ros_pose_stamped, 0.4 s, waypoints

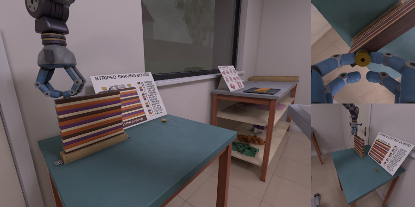R 859 66 1056, -1 0 -100, -79 -61 1, 19, tips 18 -18 131, 18 17 132, -18 12 129, -18 -12 130. Base. Camera 385 332 1132, 48 -85 -23, -87 -49 -4
pose: {position: {x: 0.8590, y: 0.0665, z: 1.0555}, orientation: {x: 0.897, y: -0.442, z: -0.005, w: 0.000}}
gripper: {position: 0.0193}
thumb: {thumb_x: 0.0181, thumb_y: -0.0181, thumb_z: 0.1307}
index: {index_x: 0.0184, index_y: 0.0172, index_z: 0.1315}
middle: {middle_x: -0.0184, middle_y: 0.0125, middle_z: 0.1293}
ring: {ring_x: -0.0184, ring_y: -0.0120, ring_z: 0.1297}
base: {forward: 0.0000, left: 0.0000, turn_left: 0.000}

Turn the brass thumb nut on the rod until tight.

pose: {position: {x: 0.8637, y: 0.0688, z: 1.0544}, orientation: {x: 0.835, y: -0.550, z: -0.006, w: 0.001}}
gripper: {position: 0.0040}
thumb: {thumb_x: 0.0181, thumb_y: -0.0140, thumb_z: 0.1287}
index: {index_x: 0.0174, index_y: 0.0096, index_z: 0.1284}
middle: {middle_x: -0.0184, middle_y: 0.0102, middle_z: 0.1283}
ring: {ring_x: -0.0184, ring_y: -0.0096, ring_z: 0.1282}
base: {forward: -0.0001, left: -0.0001, turn_left: 0.000}
